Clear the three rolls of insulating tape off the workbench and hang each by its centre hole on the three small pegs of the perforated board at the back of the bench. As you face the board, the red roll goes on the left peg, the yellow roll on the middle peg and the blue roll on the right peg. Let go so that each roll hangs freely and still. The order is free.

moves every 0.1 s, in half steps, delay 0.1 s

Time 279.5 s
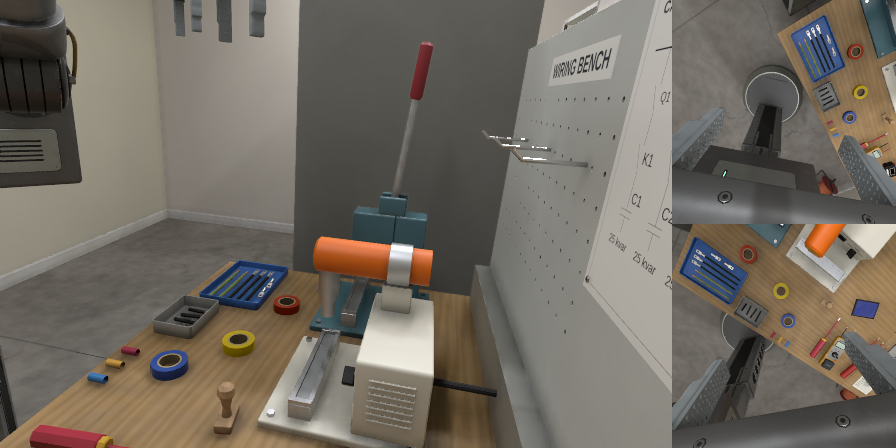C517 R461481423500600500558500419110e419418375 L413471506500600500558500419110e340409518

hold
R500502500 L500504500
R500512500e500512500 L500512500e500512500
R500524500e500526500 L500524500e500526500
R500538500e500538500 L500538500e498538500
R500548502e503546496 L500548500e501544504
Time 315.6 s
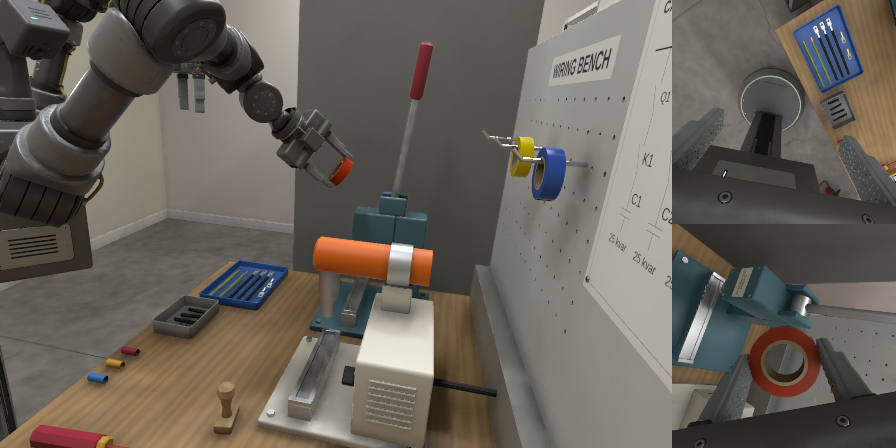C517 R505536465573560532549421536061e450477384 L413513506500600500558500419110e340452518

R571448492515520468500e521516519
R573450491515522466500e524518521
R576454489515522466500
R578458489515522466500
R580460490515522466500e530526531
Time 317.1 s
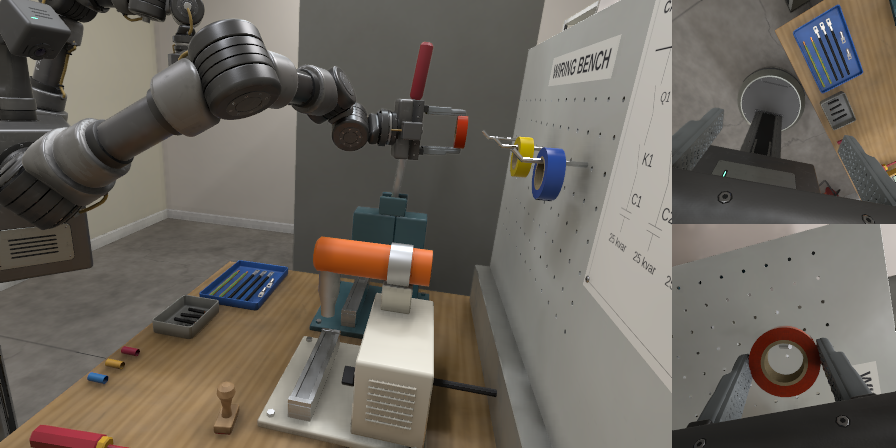C517 R562513456600500504500400500061e465494396 L413513506500600500558500419110e340452518

hold
R512500500
R527500497
R540500494
R545500491
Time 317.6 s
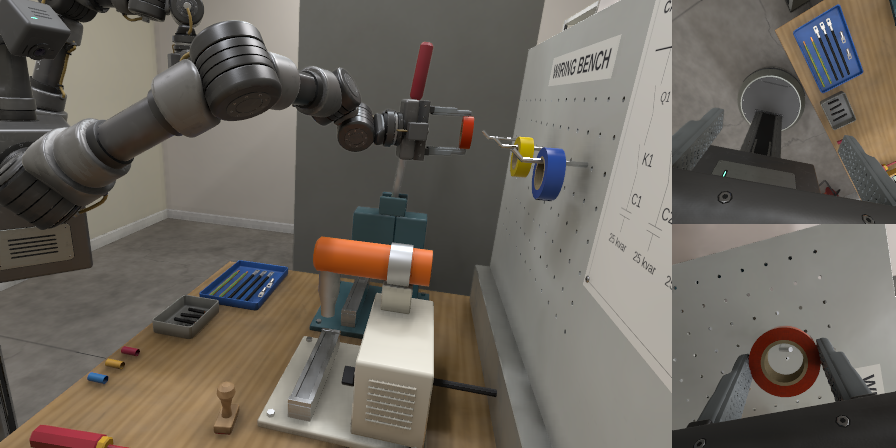C517 R565513455600500504500400500061e466494396 L413513506500600500558500419110e340452518

R547500491
R545498491
R543500490
R541500490
R537506491
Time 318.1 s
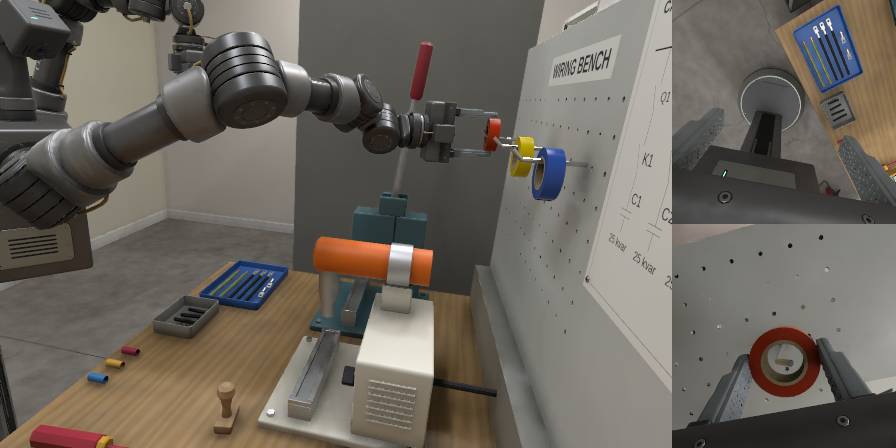C517 R577513453600500504500400500061e468497400 L413513506500600500558500419110e340452518

R528512493
R517516495
R509518498
R502516500
R498512500
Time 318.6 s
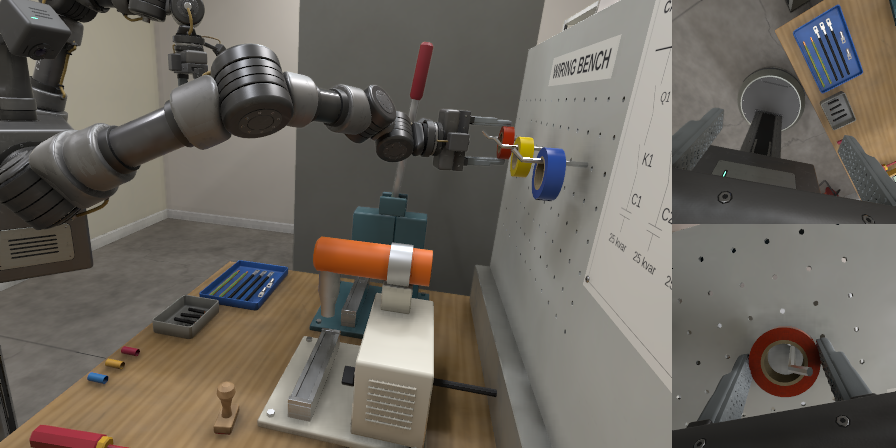C517 R583517452600500504500400500061e470500402 L413513506500600500558500419110e340452518

R498508500
hold
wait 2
R500500500500500500529
hold
hold
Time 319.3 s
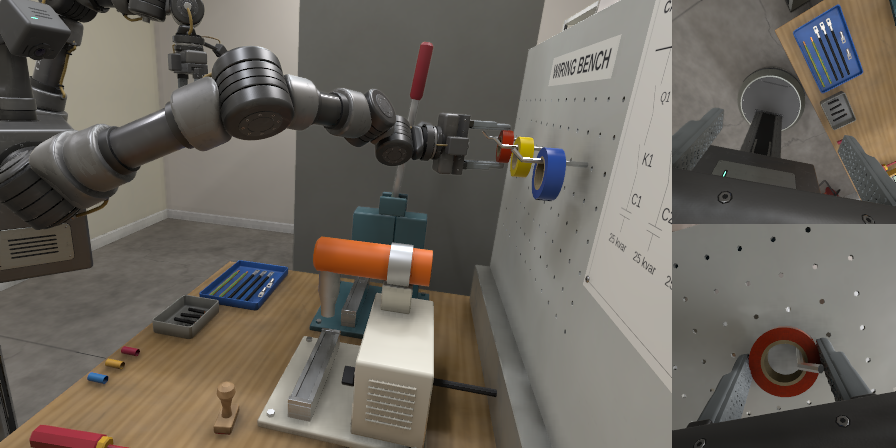C517 R582519452600500504500400500061e470501402 L413513506500600500558500419110e340452518

hold
hold
hold
R491500502
R479500504
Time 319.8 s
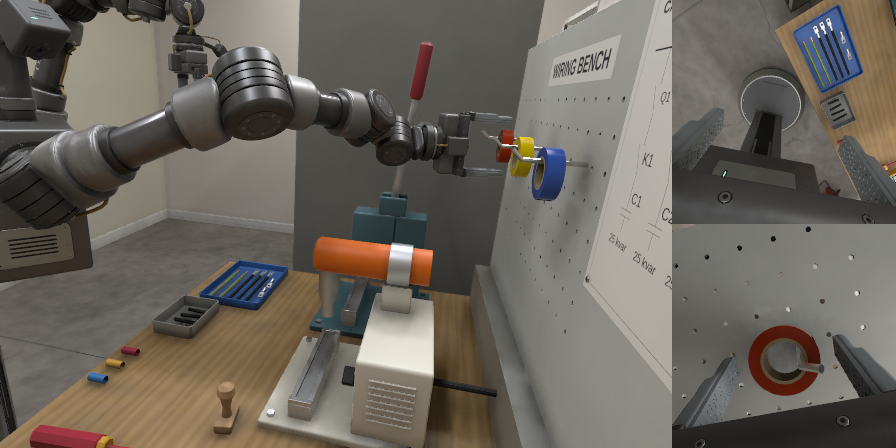C517 R583519451600500504500400500090e470501402 L413513506500600500558500419110e340452518

R460498508
R439496510
R422498511
R412498511
R411500508
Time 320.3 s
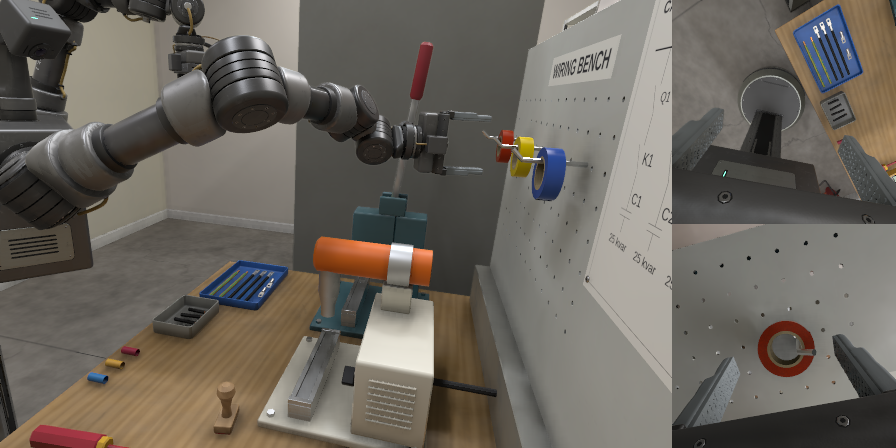C517 R571519453600500504500400500090e468498397 L413513506500600500558500419110e340452518

R415498507
R430500504
R448498504
R469500502
R485500501
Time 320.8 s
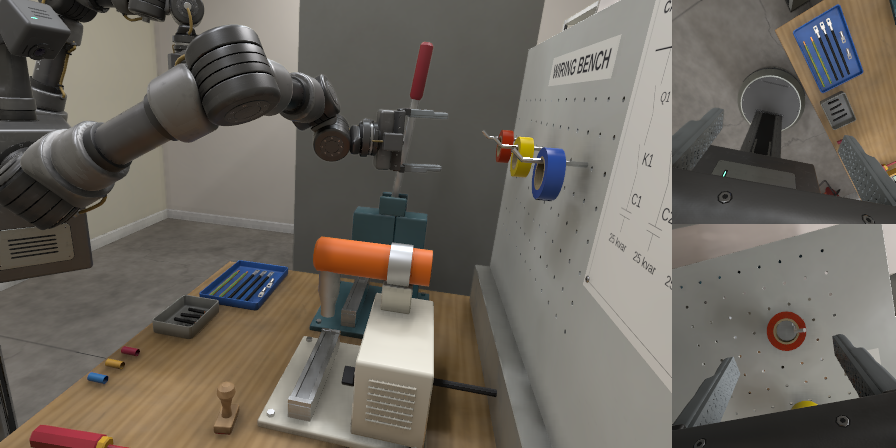C517 R552519455600500504500400500090e466496392 L413513506500600500558500419110e340452518

hold
hold
hold
hold
hold
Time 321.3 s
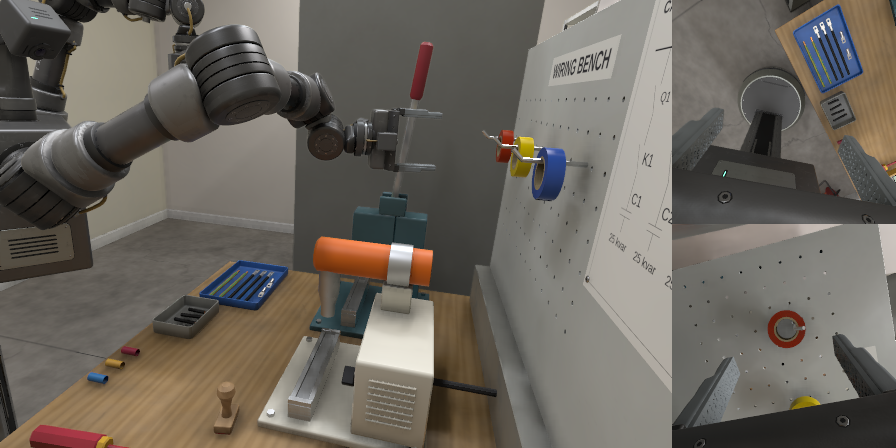C517 R550519455600500504500400500090e466496392 L413513506500600500558500419110e340452518

hold
hold
hold
hold
hold
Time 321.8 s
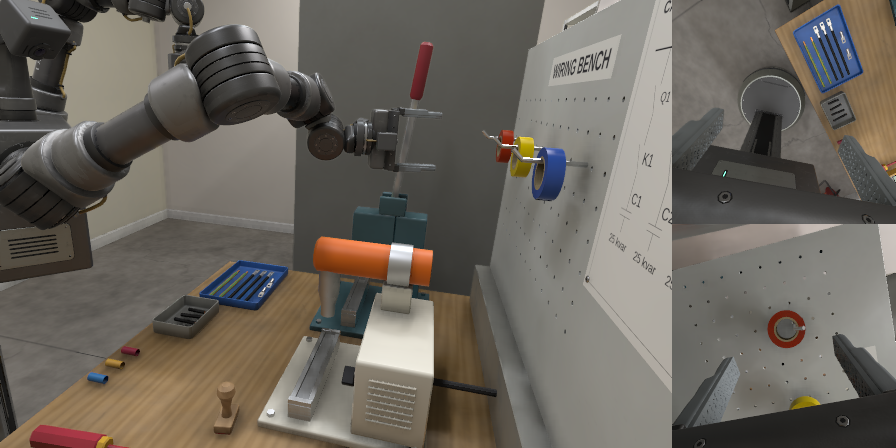C517 R550519455600500504500400500090e466496392 L413513506500600500558500419110e340452518

done
